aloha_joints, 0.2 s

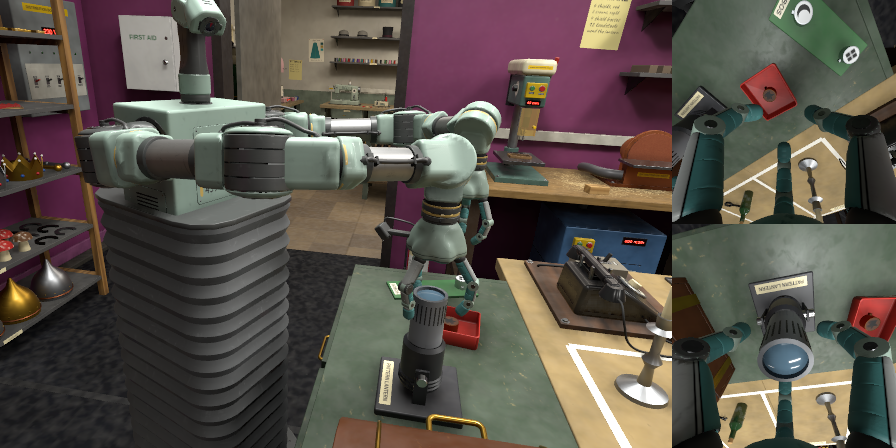R joints 98 6 -99 62 -113 105 129, 597 -19 193, 1 0 -100, 31 95 0, 86, tips 0 -50 146, 45 24 147, -44 27 146. L joints 93 39 -83 83 -132 124 104, 565 256 224, 0 0 -100, -22 98 0, 54, tips 0 35 146, 31 -18 147, -30 -17 146. Torso joints 429. Base. Camera 792 -657 566, -49 80 -35, 85 53 4
[1.631, 0.683, -1.441, 1.456, -2.307, 2.167, 1.811, 0.38, 0.000, 0.035, 0.146, 0.031, -0.018, 0.147, -0.030, -0.017, 0.146, 1.715, 0.113, -1.722, 1.077, -1.971, 1.836, 2.253, 0.60, 0.000, -0.050, 0.146, 0.045, 0.024, 0.147, -0.044, 0.027, 0.146, 0.429, 0.000, 0.000, 0.000]

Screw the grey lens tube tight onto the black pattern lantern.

[1.632, 0.683, -1.441, 1.457, -2.307, 2.167, 1.812, 0.38, 0.000, 0.035, 0.146, 0.031, -0.018, 0.146, -0.030, -0.017, 0.146, 1.782, 0.152, -1.716, 1.130, -1.950, 1.888, 2.240, 0.64, 0.000, -0.056, 0.147, 0.048, 0.027, 0.147, -0.048, 0.028, 0.147, 0.429, 0.000, 0.000, 0.000]
